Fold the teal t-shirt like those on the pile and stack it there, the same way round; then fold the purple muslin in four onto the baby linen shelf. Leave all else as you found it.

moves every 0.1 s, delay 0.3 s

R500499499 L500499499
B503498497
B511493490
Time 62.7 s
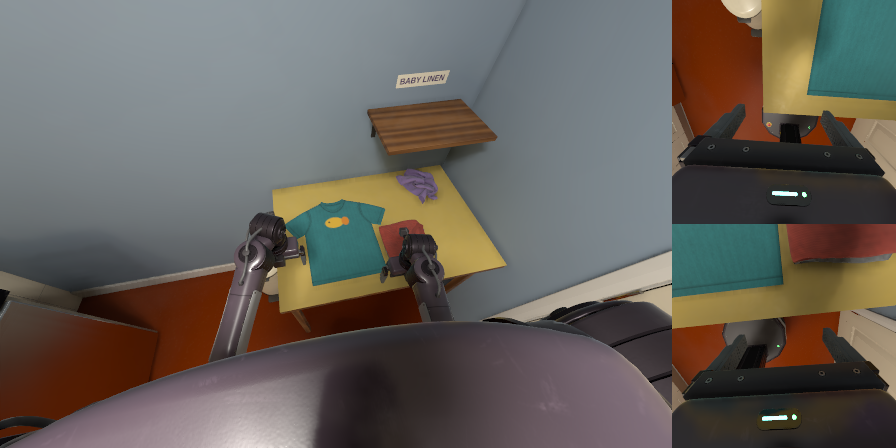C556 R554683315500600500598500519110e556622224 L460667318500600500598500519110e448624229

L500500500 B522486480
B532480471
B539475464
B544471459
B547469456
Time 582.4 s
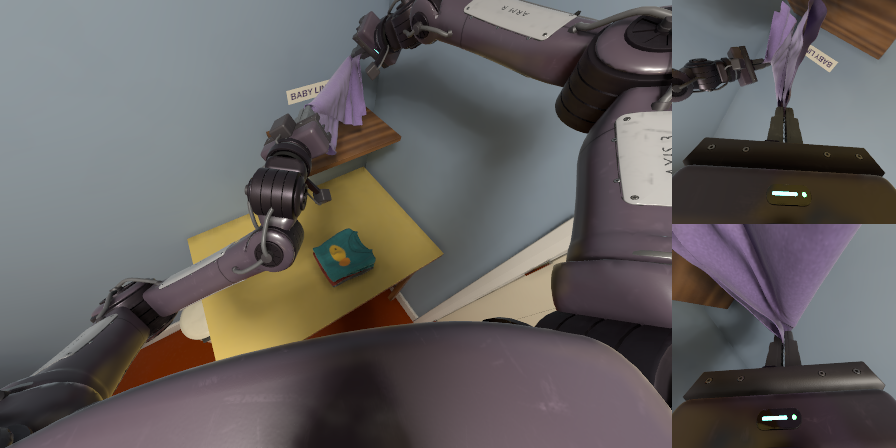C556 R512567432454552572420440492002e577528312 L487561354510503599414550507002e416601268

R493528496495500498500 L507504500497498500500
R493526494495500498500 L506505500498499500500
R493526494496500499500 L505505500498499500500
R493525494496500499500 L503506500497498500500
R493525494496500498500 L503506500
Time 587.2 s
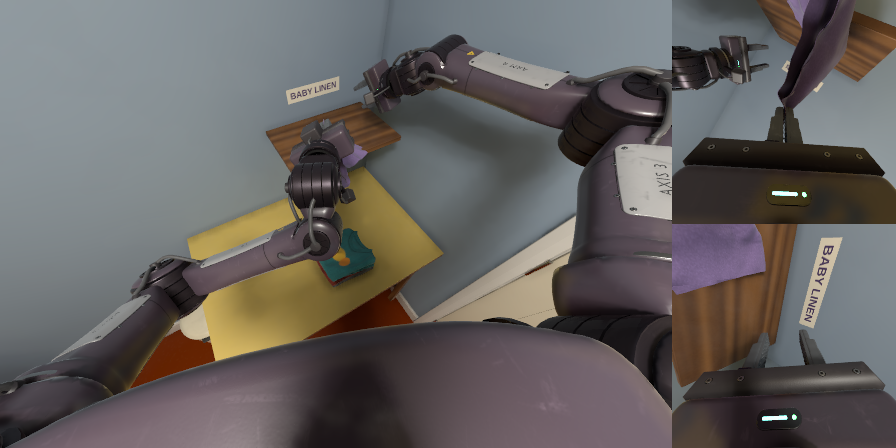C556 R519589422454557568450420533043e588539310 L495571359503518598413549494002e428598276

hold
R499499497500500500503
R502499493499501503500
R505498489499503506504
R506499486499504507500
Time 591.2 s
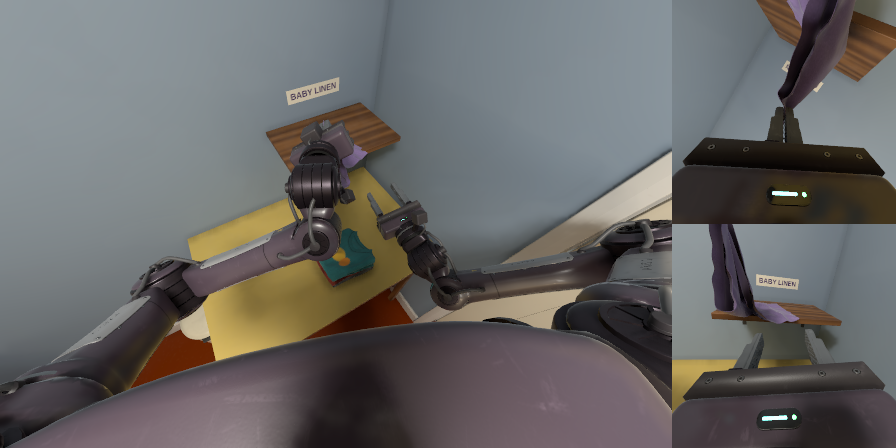C556 R529614350462497593591483537059e616573281 L495572359503518598413549494002e428599276

R487504490499501508500e490521495
R489503491500501506500e491518495
R493501494500501504500
R497500497
hold
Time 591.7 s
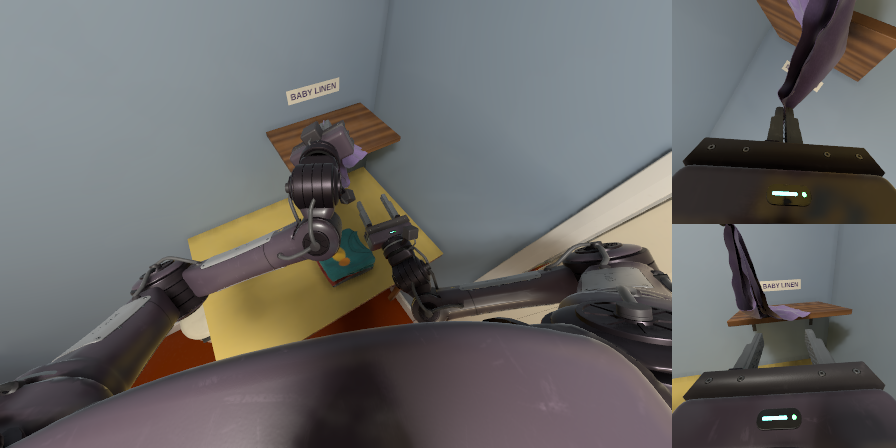C556 R522617344465492593594499535059e610587278 L495572359503518598413549494002e428599276

hold
R497497498499499499500
R494494497499498499500e503498497
R492493496499498499500e504499495
R491492495498497499500e504498496
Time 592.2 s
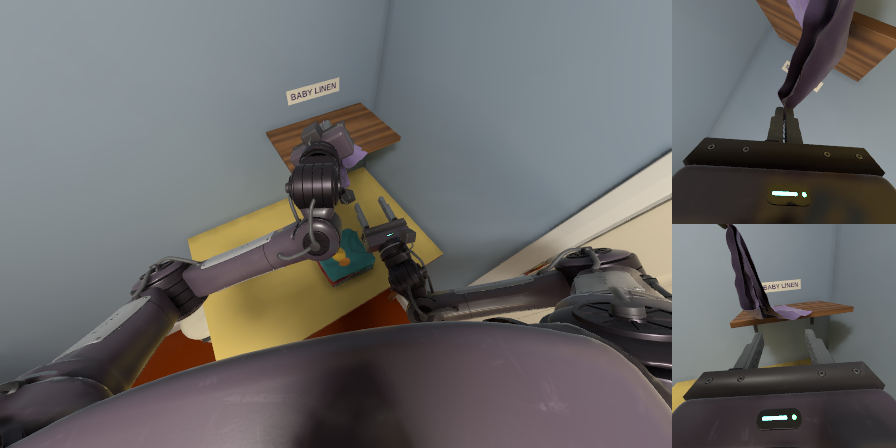C556 R522617343466492594594500535059e609588278 L495572359503518598413549494002e428599276

R490491495498497498500
R490491495498497498500
R490491496498497499500
R491492496498497499500
R492493496498498499500
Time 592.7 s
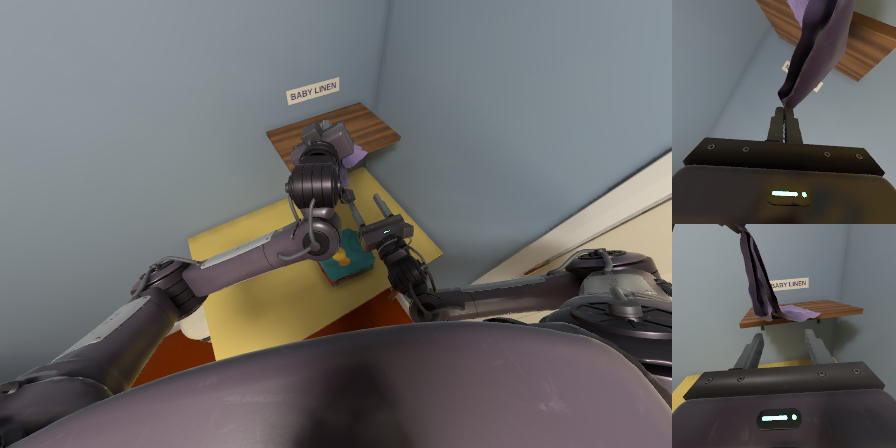C556 R518613342461496592592500539059e611587276 L495572359503518598413549494002e428599276

R493494496498499499500
R495496497
R498498498500499500500
hold
hold
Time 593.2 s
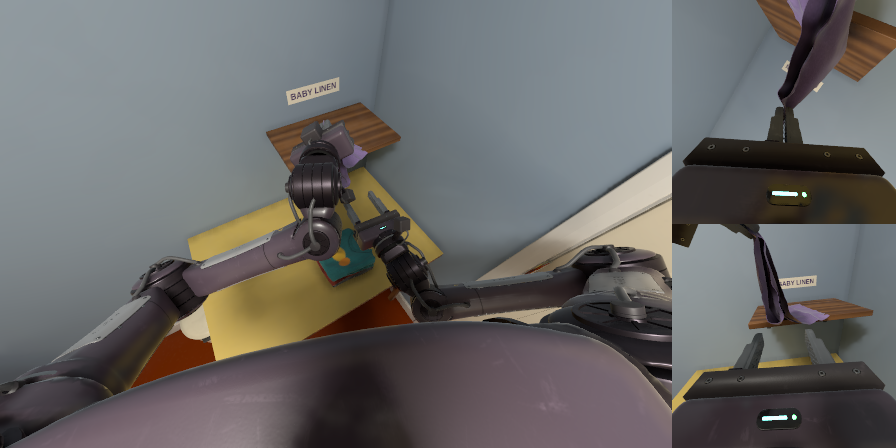C556 R514610340458500591591499542059e612585277 L495572359503518598413549494002e428599276

R496498500499500499500
R493495502498499499500
R490494504498499499500
R490494506497499499500
R490495507496499498500
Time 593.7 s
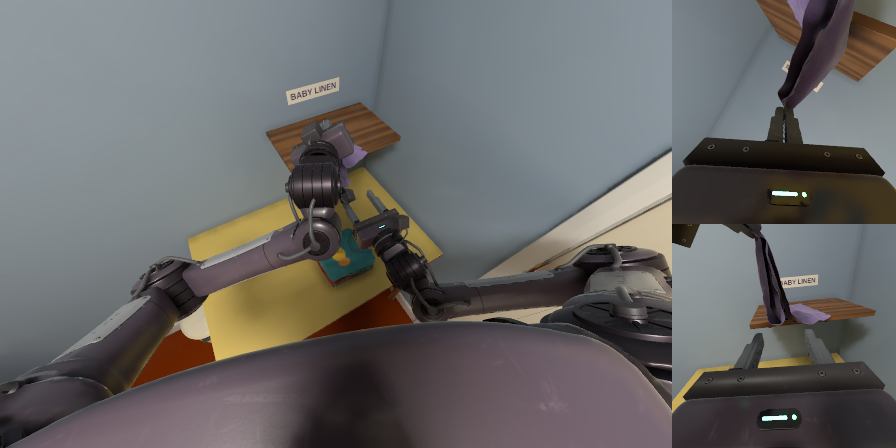C556 R512609341457502590590500543059e612584277 L495572359503518598413549494002e428599276

R490496508496499498500
R490497509497499499500
R491499511498499499500
R492500512499499499500
R492499511499499499500
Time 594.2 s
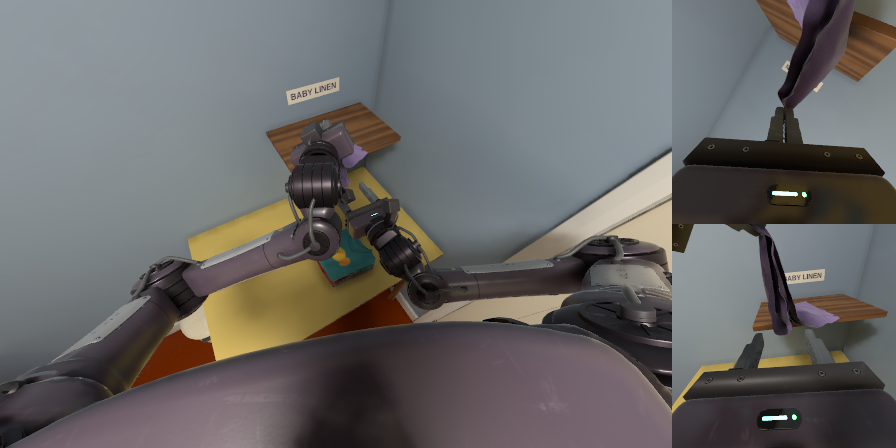C556 R507607346455509589589500545059e611583281 L495572359503518598413549494002e428599276

R493500510499499499500
R493500510499499499500e496496508
R493500509e496496508
R494501507499500500500
R496500503
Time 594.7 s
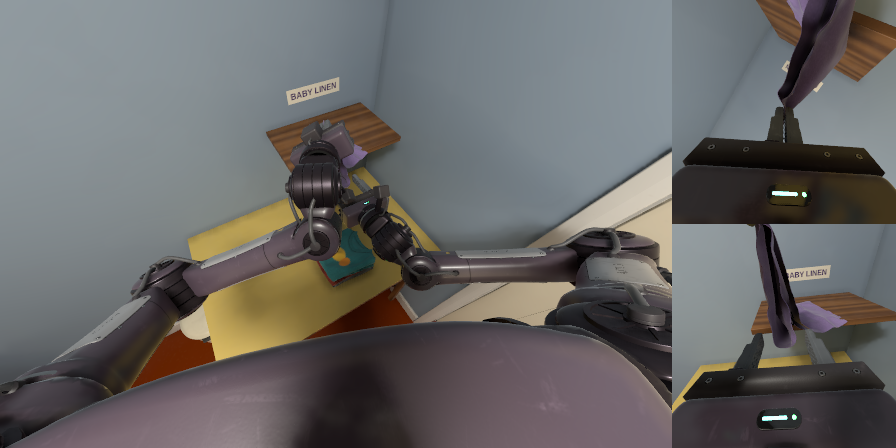C556 R504607352454511588589500546059e609583283 L495572359503518598413549494002e428599276

hold
hold
hold
hold
hold
R498500498
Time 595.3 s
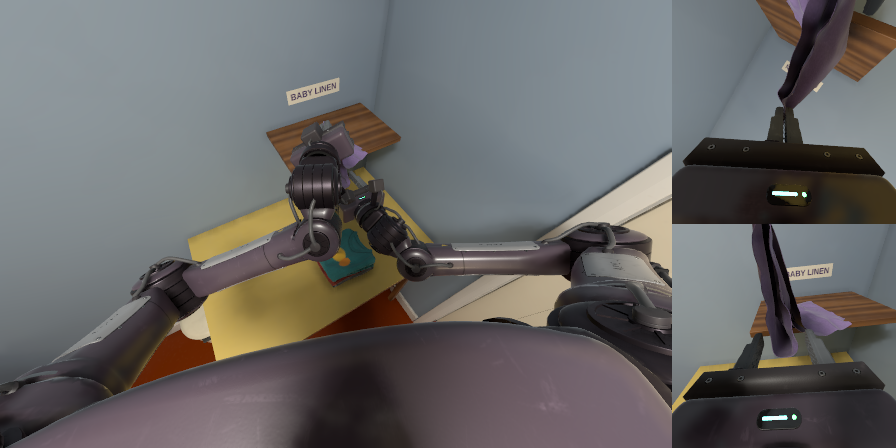C556 R502608356454512588589500546059e608582285 L495572359503518598413549494002e428599276

hold
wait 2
R500500498500499500485
R500500499500499500471
hold
hold
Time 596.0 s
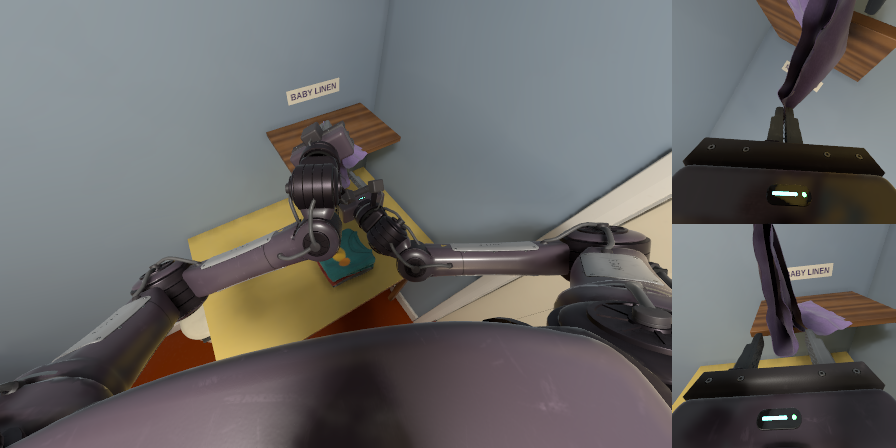C556 R502608355453512588588500547059e608582285 L495572359503518598413549494002e428599276

hold
hold
hold
hold
hold
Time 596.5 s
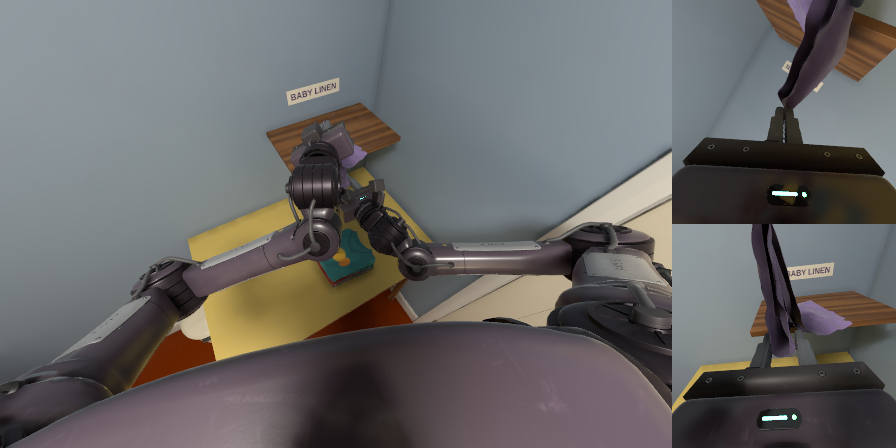C556 R502608356453512587588500547030e608582285 L495572359503518598413549494002e428599276

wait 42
R499499498500500500490
R499499498500500500490
R499500498500500500490
hold
R499499498500500499495
hold
hold
hold
R499499499501500500492
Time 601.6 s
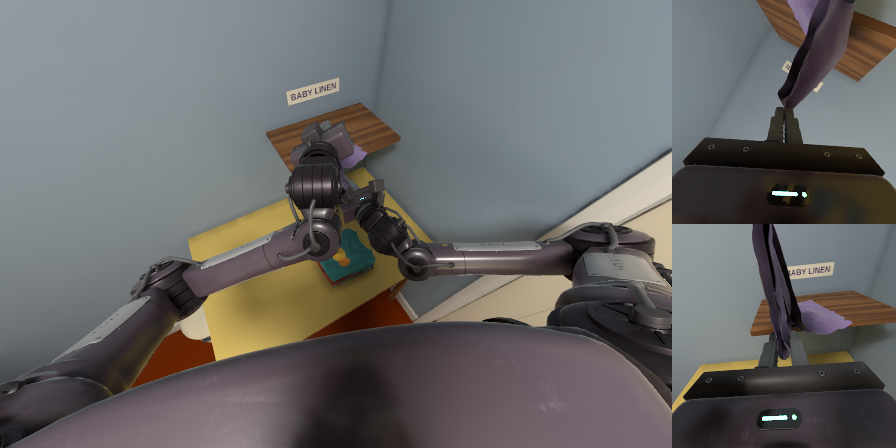C556 R502608355453513587588500547015e608582285 L495572359503518598413549494002e428599276

hold
hold
hold
R499500498500500500495
hold
hold
